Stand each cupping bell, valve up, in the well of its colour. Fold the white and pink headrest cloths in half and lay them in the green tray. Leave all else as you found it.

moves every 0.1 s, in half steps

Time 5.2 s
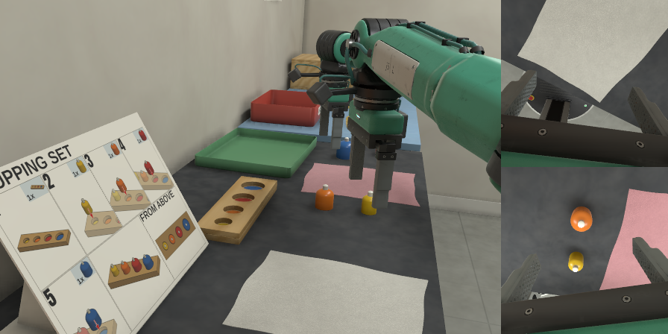C519 R550583536500600500490500599110e633547575 L549574429501600499491501600110e564529338

R502498499 L502498499
B501496497
B502487489
B504475478
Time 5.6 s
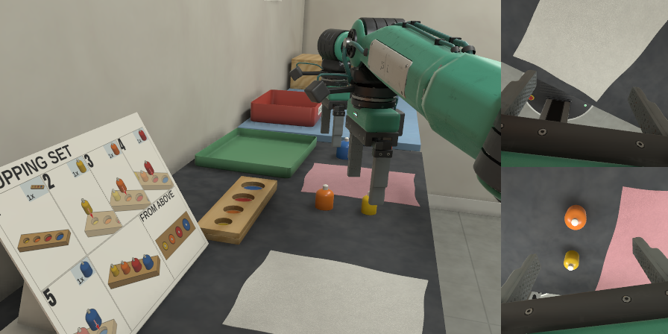C519 R552582541500600500492500600110e634547577 L548574434501600500493500600110e563529341

R502502506 L502500506 B506462467
B508452458
B509445452
B509441448
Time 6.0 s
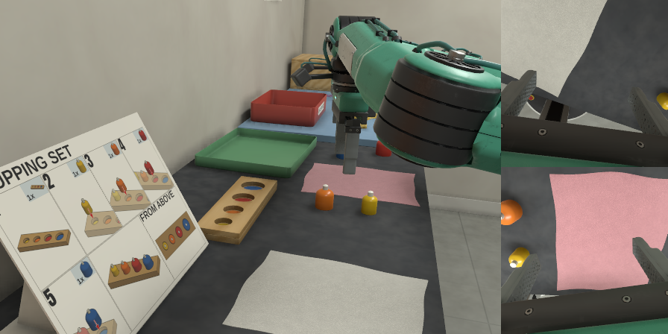C519 R564583577500600500505500600110e649547599 L547575471501600499506501600110e551529373

B509438446
B509440447
B509444450
B508451456
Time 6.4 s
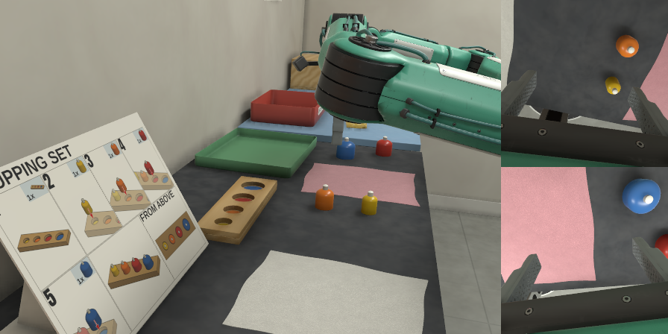C519 R585583617500600499520501598110e672547626 L552574515500600499521501598110e540529418

B506461465
B505472475
B503485487
hold
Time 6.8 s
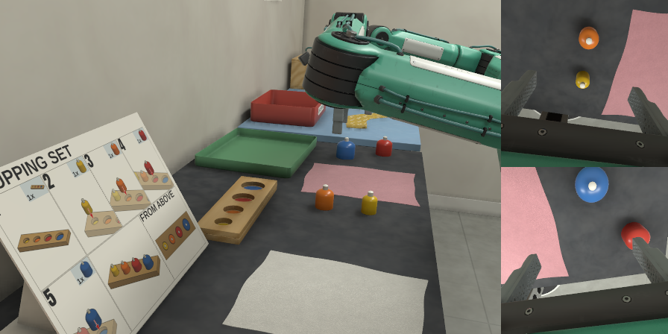C519 R595583632500600499526501597110e685547638 L555574532500600499527501596110e537529440

hold
hold
hold
hold
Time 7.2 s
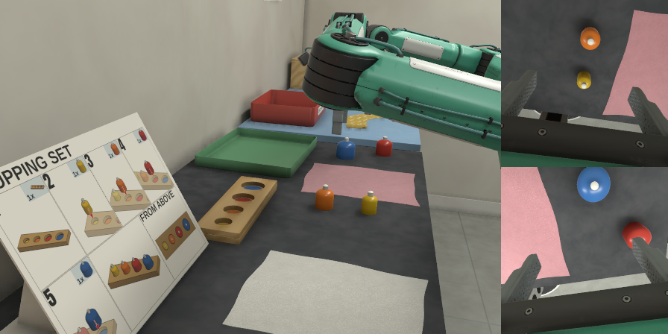C519 R594583631500600500526500597110e685547638 L555574531500600499527501596110e537529440

hold
hold
hold
R499500481500500500460 L499504481
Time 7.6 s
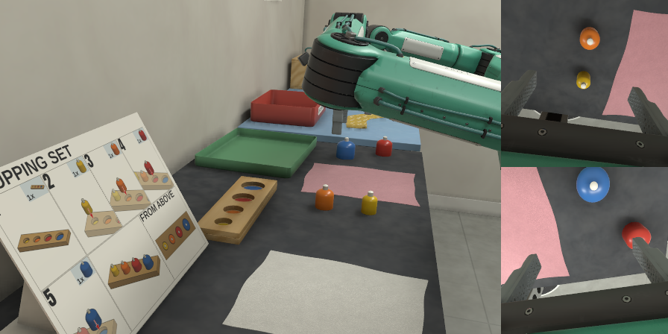C519 R594583631500600500526500597110e685547638 L555574531500600499527501596110e537529441

R495506464500500500460 L497510465
R489510438500500500460 L494520438
R485512416500500500480 L490526418
R484514401 L490530405
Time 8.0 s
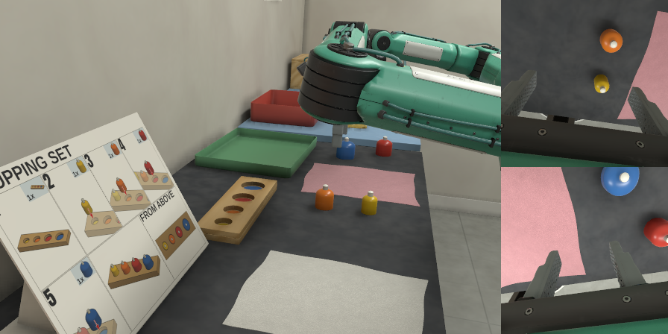C519 R592586617500600500526500597058e682546639 L553579517500600499527501596110e535532429

R482516398 L490532401
R482518396 L489534399e498518398
R482518396501500502500e441470503 L489532399500500500500e504518398
R484516395 L489532399
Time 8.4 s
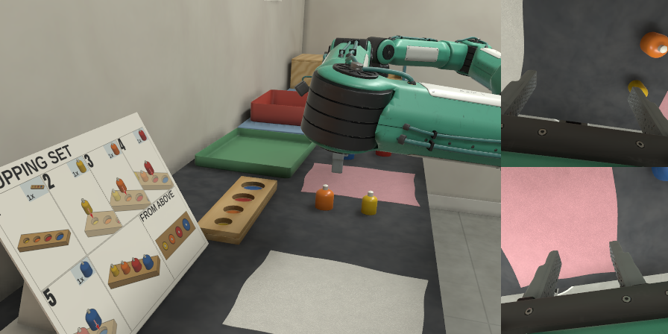C519 R588590595500600500526500597058e671541639 L551586496500600500527500596110e534537408

R484516395 L489532399
R482518396 L488534400500498500500
R482518396e408468488 L488532400
R482518396e401466482 L490530405
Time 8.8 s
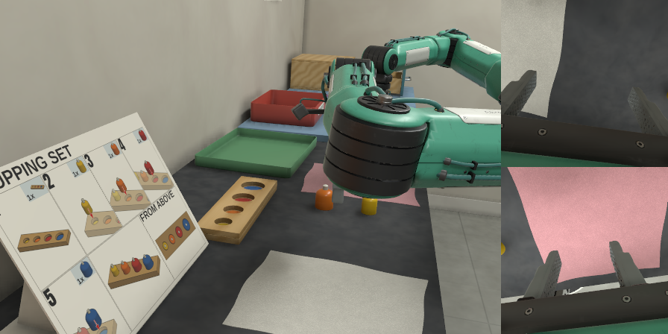C519 R585594576500600501526499597058e654535638 L549593478500600500526500597110e539543385

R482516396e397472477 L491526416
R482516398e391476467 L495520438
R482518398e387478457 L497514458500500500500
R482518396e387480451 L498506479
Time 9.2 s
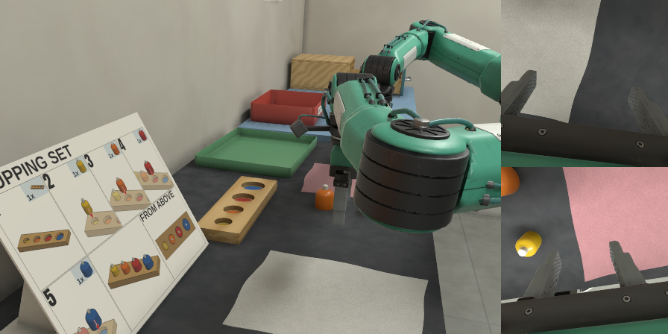C519 R581598551500600501526499596058e631529631 L547598464500600500526500597110e545546371

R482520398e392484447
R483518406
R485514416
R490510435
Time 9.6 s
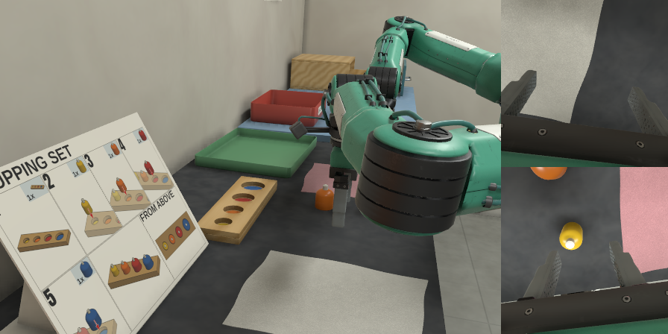C519 R577602532500600501526499597058e609526618 L547598463500600500526500597110e546546370

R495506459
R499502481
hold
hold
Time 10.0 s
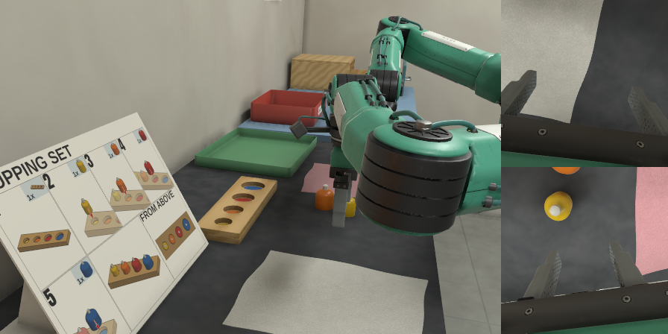C519 R576603528500600500526500596058e604526614 L547598463500600500526500597110e546546370

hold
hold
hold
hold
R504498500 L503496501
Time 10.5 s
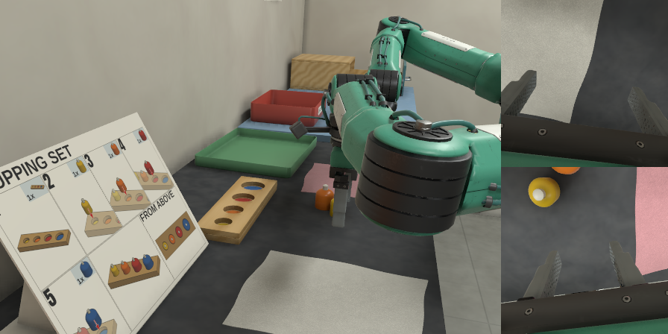C519 R576603528500600500526500597058e604526614 L547598463500600500526500597110e546546370

hold
hold
hold
R488498496500506500500
R474498493500510500500
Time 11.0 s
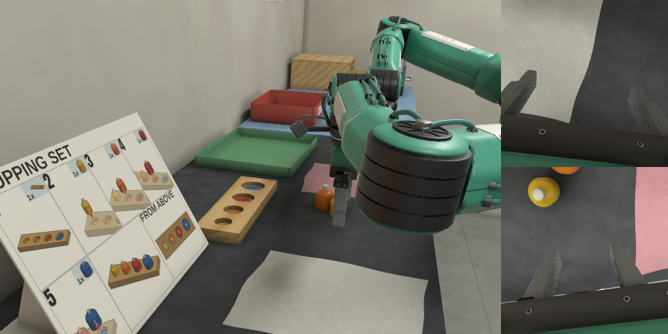C519 R576602528500600500528500596058e604526614 L547598464500600500526500597110e546546371

R456500487500516500500
R440500484500524500500
R435498482498526501500e469498469
R440498482499524503500
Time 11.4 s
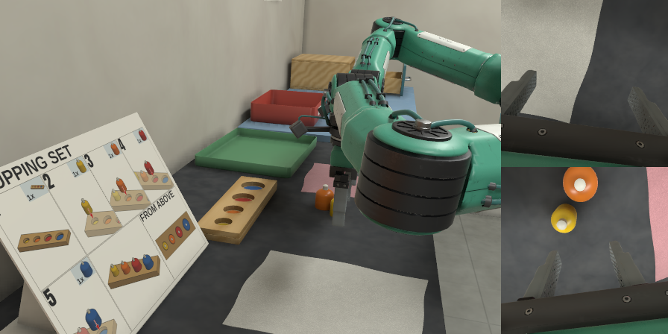C519 R564603525501600500542500591058e598526609 L547598464500600500526500597110e546546371

R455498487501518502500
R471498492500512500500
R488498496
hold
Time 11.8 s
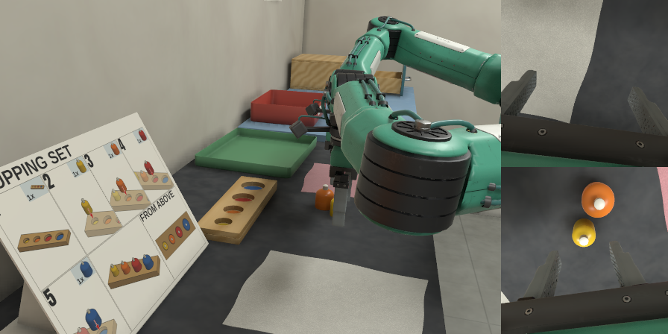C519 R557602523501600500551500586058e595526605 L547598464500600500526500597110e546546371

hold
R503512501501500502500
R502526499
R502540499
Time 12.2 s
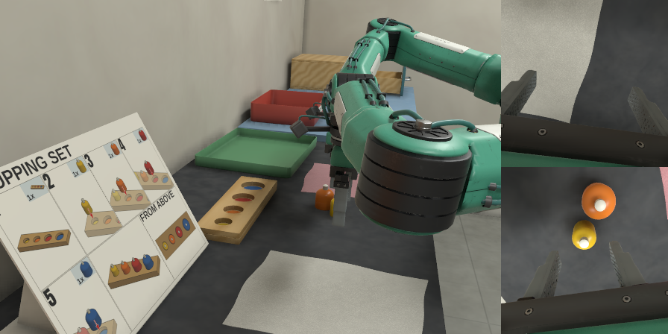C519 R557605522500600500551500586058e594528605 L547598464500600500526500597110e546546371

R500548500499500503500
R502552499
R502550499e490522495
R503540501
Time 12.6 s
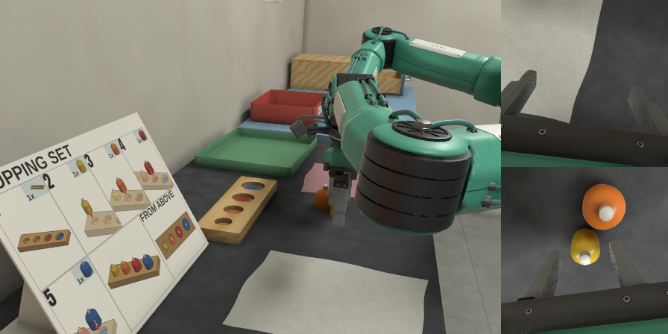C519 R557616522499600500551501586058e592533604 L547598464500600500526500597110e546546370

R503526501
R503512501
R502504499
hold
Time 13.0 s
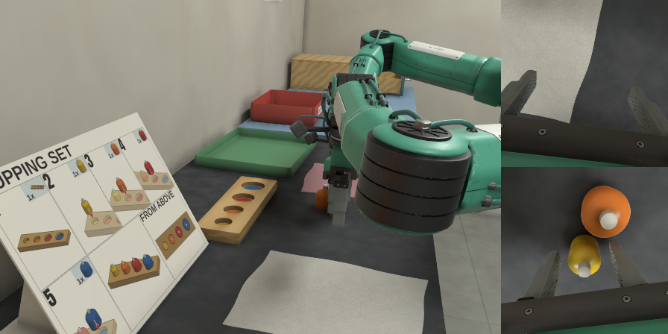C519 R557620522499600500551501586058e591535604 L547598464500600500526500597110e546546370

R502498499500500500472
hold
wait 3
R503498501500500500495
hold
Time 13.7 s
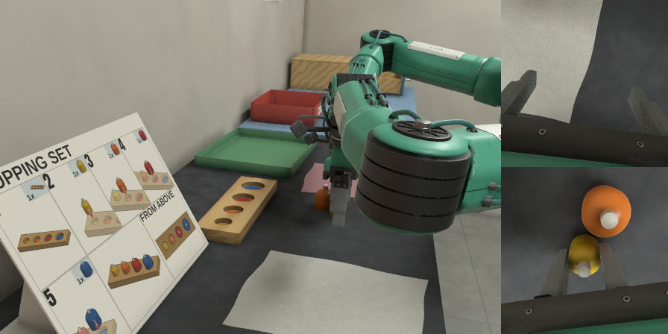C519 R557620522499600500551501586034e591535604 L547598464500600500526500597110e546546370

hold
hold
R502480499
R502458499
R499430498
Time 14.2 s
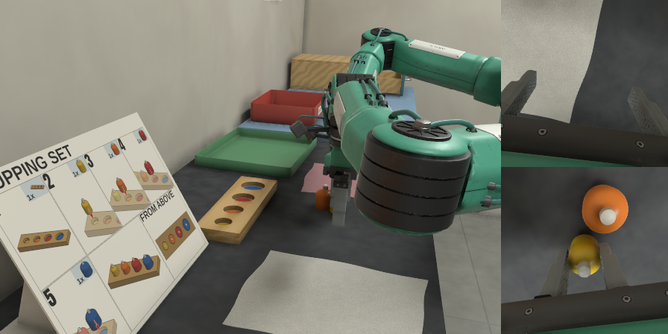C519 R557616522499600500551501586034e592533604 L547598464500600500526500597110e546546370

R492412497
R472408489500496500500e500454483
R447418478500494500500
R423448467502490499500
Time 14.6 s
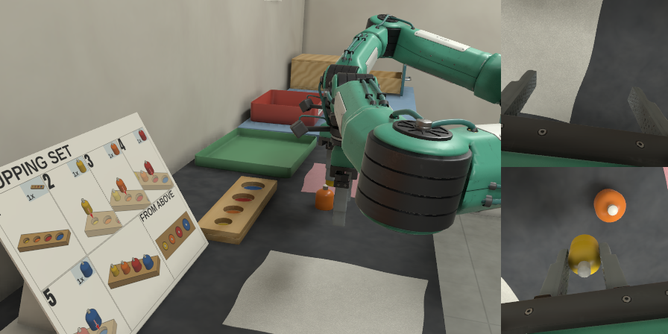C519 R551598520499600500549501587034e592524601 L547598464500600500526500597110e546546371

R408476460502488499500
R403492458500488500500
R398496457499488503500
R401500459501488502500e450518420 L504498500
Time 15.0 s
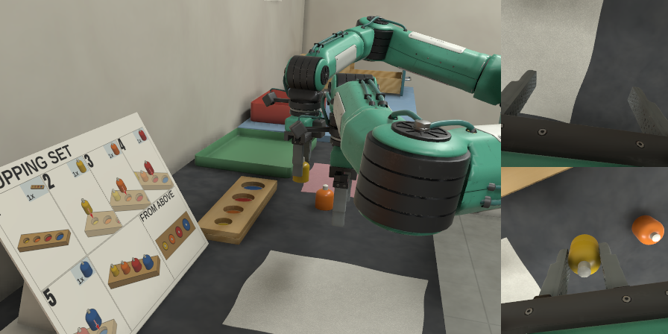C519 R530595511500600500541500591034e582527587 L547598464500600500526500597110e546546371

R401500459501488502500e455514416
R401500459501488502500
R401502460501488502500
R401506460501488502500
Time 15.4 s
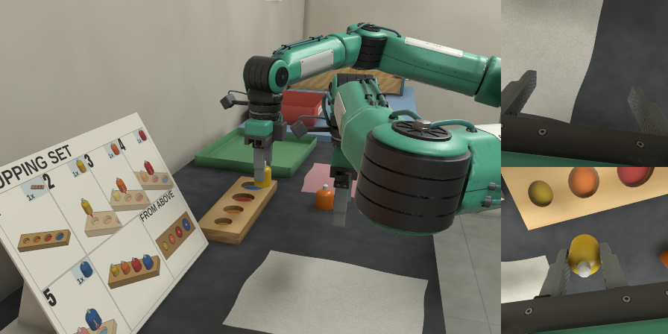C519 R508595501501600500532500595034e573531568 L547598463500600500526500597110e546546370

R409514462501488502500
R429532471
R455548483501496502500
R476550494
